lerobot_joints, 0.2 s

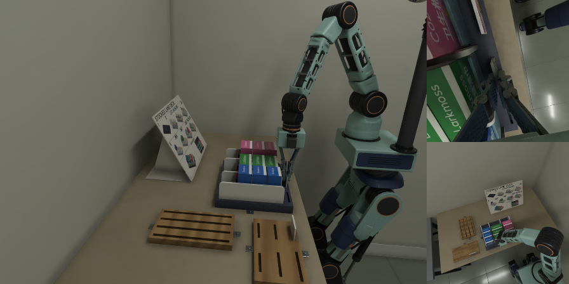R joints -14 25 21 127 -16 30 -43, 347 205 49, -1 1 -100, -100 0 1, 4. Torso joints 393. Base. Camera 514 1277 570, 10 -93 -35, -99 -11 2
{"j1.pos": -13.6, "j2.pos": 25.1, "j3.pos": 21.0, "j4.pos": 127.0, "j5.pos": -16.0, "j6.pos": 30.1, "j7.pos": -43.2, "grip.pos": 3, "t1.pos": 393.0, "forward.pos": 0.0, "left.pos": 0.0, "turn_left.pos": 0.0}

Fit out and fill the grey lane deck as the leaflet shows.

{"j1.pos": -14.0, "j2.pos": 26.0, "j3.pos": 20.6, "j4.pos": 126.9, "j5.pos": -16.4, "j6.pos": 29.5, "j7.pos": -42.8, "grip.pos": 0, "t1.pos": 392.9, "forward.pos": 0.1, "left.pos": -0.1, "turn_left.pos": 0.0}
